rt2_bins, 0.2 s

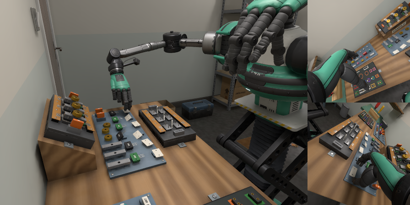R 538 -293 47, 0 1 -100, 1 100 1, 46, tips 15 16 124, 24 78 125, 7 78 125, -10 40 66, -21 39 60. L 431 243 319, 0 0 -100, -100 0 0, 96, tips 15 12 123, 21 -106 124, 4 -106 125, -13 -107 122, -28 -104 102. Base. Camera 736 500 387, -36 -85 -38, -92 39 0

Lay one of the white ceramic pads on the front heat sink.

0 128 128 127 128 128 128 131 128 128 128 128 128 128 128 128 128 128 128 128 128 128 128 128 128 128 128 128 128 0 128 128 128 128 128 128 128 128 128 128 128 128 128 128 128 128 128 128
